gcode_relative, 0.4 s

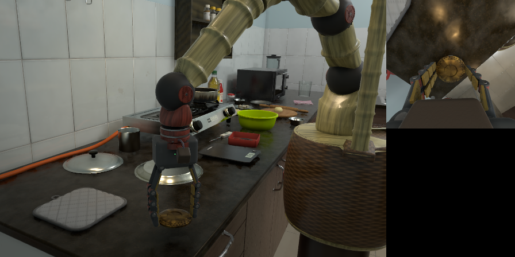R 338 601 59, 0 0 -100, -71 -71 0, 78. Base. Camera 6 1172 425, 44 -87 -25, -89 -46 2

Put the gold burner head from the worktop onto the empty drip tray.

G91 G1 X48.8 Y-73.3 Z24.6 A0.0 B0.0 C0.0 S70.1
